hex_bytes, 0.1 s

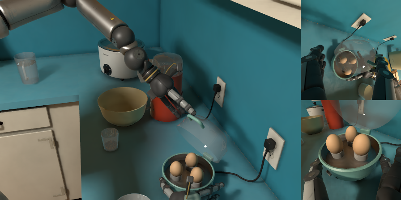R 111 683 628, 18 29 94, 98 1 -19, 126, tips 0 -80 142, 23 103 128, 0 76 145, -23 94 135. L 113 492 767, 69 65 -32, 9 -52 -85, 126, tips 0 76 145, 23 -74 147, 0 -74 147, -23 -74 147. Camera 729, 0 51 86, 100 1 0

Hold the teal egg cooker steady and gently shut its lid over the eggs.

80080080080080080004A8008008008008008008008008008008008007678198047FA82A82900080080E7F7800800800800800800800800800
